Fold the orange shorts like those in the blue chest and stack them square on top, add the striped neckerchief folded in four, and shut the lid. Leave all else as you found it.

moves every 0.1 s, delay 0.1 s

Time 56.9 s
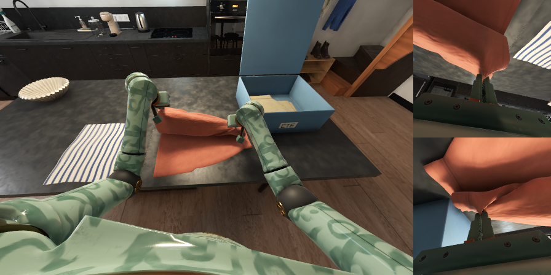C549 R535620376496581558400500493004e559594277 L447598380495579561400500491004e439598291 E510550

R500499499503500500500 L501499489503500500500
R500499498505500500500 L501498478505500500500
R501500496506501500500 L502499472506500501500
R501499497507501500500 L502499473506500501500
R500500498507500501500 L502499474506501501500
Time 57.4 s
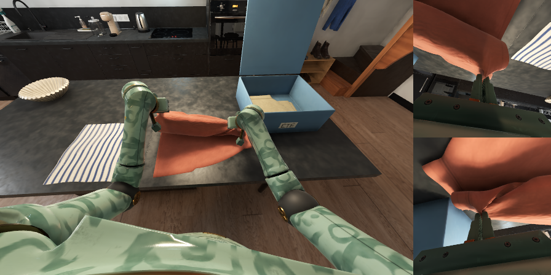C549 R535620375496576565400500494004e560597273 L448597370494574567400500491004e438605281 E510550

R500499498507500501500 L501500474507501501500
R500501497507500500500 L502507474507500500500
R500502496507500500500 L502513474507500500500
R499503496507500501500 L501516474507500501500e477509461
R500503497507500501500 L501516474507500500500e476506461
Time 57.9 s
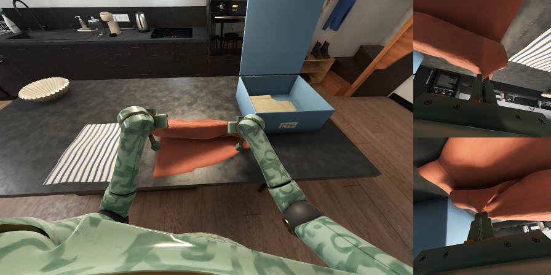C549 R535621374495567574400500494004e563601267 L449602357493564576400500492004e430611263 E510550

R500503497507500500500 L502517474507500500500e477504460
R500503497507500500500 L502517475507500500500e479501460
R500504497507500500500 L501518479506500501500e481498464
R500505497507500500500 L501520482505500501500e483496468
R500506497507500501500 L501521484505500500500e485496471
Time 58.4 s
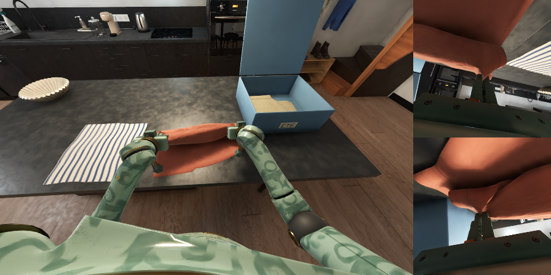C549 R535623373495558582400500494004e566604262 L450611345493555583400500492004e420611244 E510550

R501505497507500501500 L501520484506500500500e487495472
R501505497506500500500 L501520484506500500500e489494473
R501505498506500500500 L502520484505500501500e492494475
R500506498506500500500 L501519486504500501500e494495479
R500505498506500500500 L501518489504500500500e496496483
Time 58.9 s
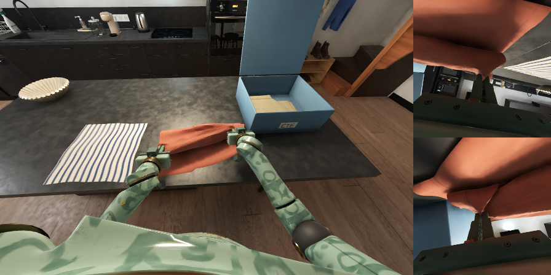C549 R535626372494549587400500493004e567606258 L450621338493547588400500492004e415609232 E510550

R501504498505501500500 L500518491504500500500e498496486
R501504498504501501500 L500516492503500500500
R500502499503500500500 L500510495
hold
hold
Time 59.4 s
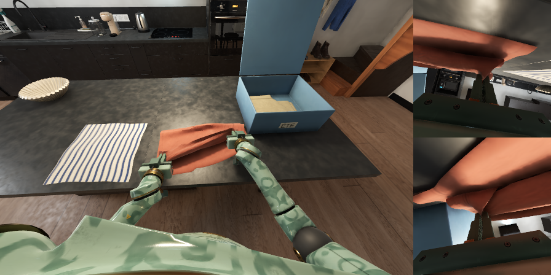C549 R535628371494542590400500493004e567608254 L451628335493542590400500492004e414607226 E510550

hold
hold
hold
R501499500500501501540 L499500499500500501540
R501499500500501501540 L500500499500500501540
R500499500500500500540 L500500499500500500539
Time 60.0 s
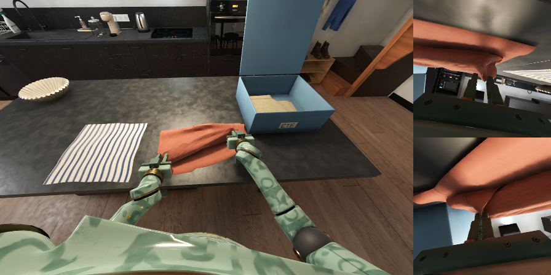C549 R535628371494542590400500494018e567608254 L450628334493543590400500492036e414607225 E510550

R500500500500500500527 L500499500
hold
hold
Re504499502
Re510497505
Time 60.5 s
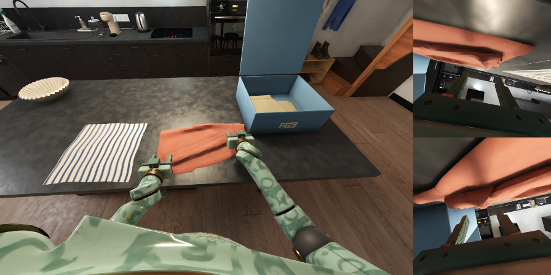C549 R535628371494542590400500494060e567608254 L450628334493543590400500492060e414607225 E510550

Re514495507
R500499498 L501500498
R501500495 L501500495
R500497488499500500500 L501497490499499500500
R501493481497500500500e509503489 L501493484497499500500
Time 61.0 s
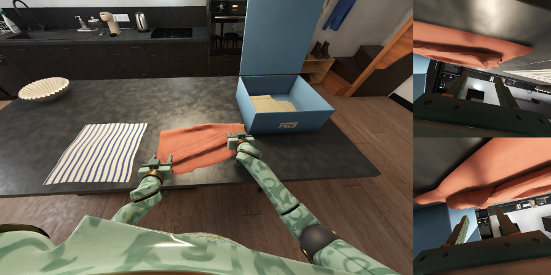C549 R536628369494542590400500494060e572607255 L451628333493543590400500492060e414607224 E510550

R501488479493500499500 L501489486493500499500
R500484480488500499500 L500484494489500499500
R500481481485500499500 L500482501486500499500
R499479482484500499500 L500482503484500499500
R499479484484500499500 L501481507484500499500
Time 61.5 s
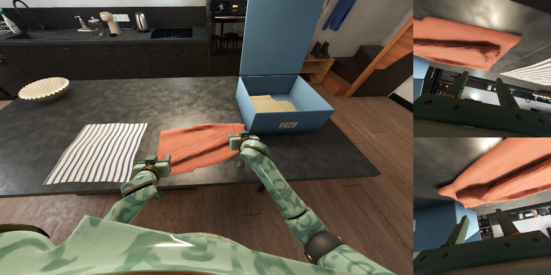C549 R536620359495558581400500494060e574608253 L451621329493558581400500491060e417608225 E510550

R498478488485500499500 L502480513485500499500e536515540
R498479491485500499500 L502481517486500499500
R497478492485500499500 L501481518485500500500
R497478491485500499500 L501481518485500500500
R497477490485501499500 L502480517486500499500e556492553
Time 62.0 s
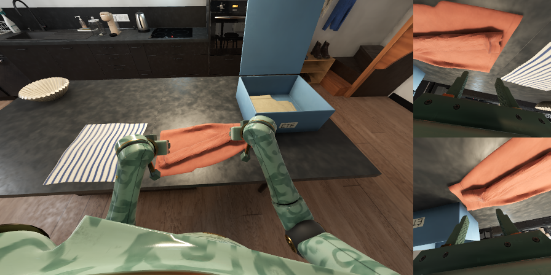C549 R535608352496579561400500493060e560604262 L452610338495579561400500491060e443614251 E510550

R498483492489501499500e474489516 L502485512490500499500e539490539
R498492496494500500500 L500492505495500500500e518494520
hold
hold
hold
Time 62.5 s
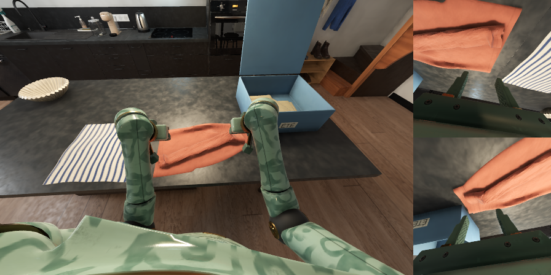C549 R534604350496585553400500494060e553602266 L452606341496585553400500492060e453611262 E510550

L500500500
hold
Le490500502
Le481501503
Le482501503
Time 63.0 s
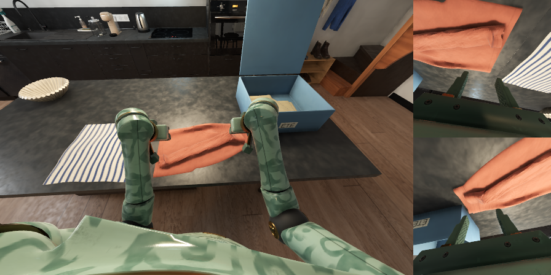C549 R534604350496585553400499494060e553602266 L452606341496585553400500491060e452611262 E510550

hold
hold
hold
B502500500
B505502499
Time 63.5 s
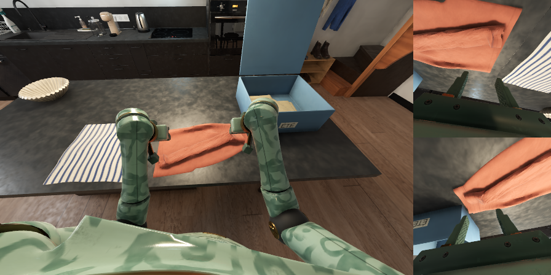C549 R534604350496585553400500494060e553602266 L452606341496585553400500491060e447612263 E510550

B510503499
B515504498
R500500501 B520505497
B524507496
B526508496
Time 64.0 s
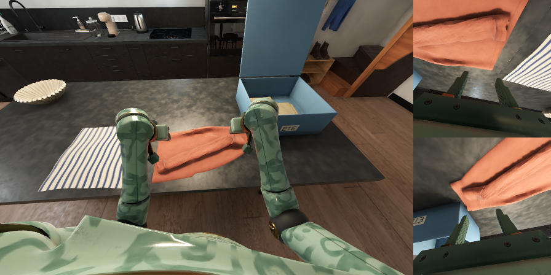C549 R534604350496585553400500494060e553602265 L452606341496585553400500491060e447612261 E510550

B528508496
B530509496
B531509496
B531509496
B529508496
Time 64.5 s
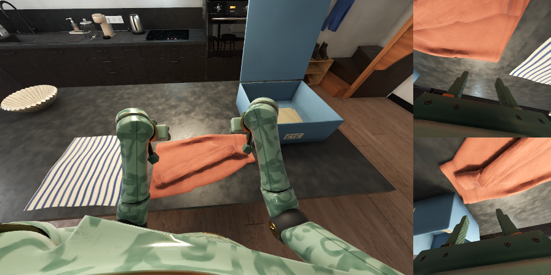C549 R534604350496585553400500494060e553601264 L452606341496585553400500491060e447612261 E510550

L500500499 B527507496
B524507497
B521506498
B516505498
B512503498
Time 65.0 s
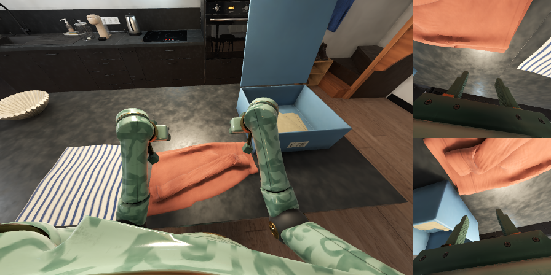C549 R534604350496585553400500494060e553601265 L452607341496585553400500491060e447612261 E510550

B507502499
hold
hold
hold
hold
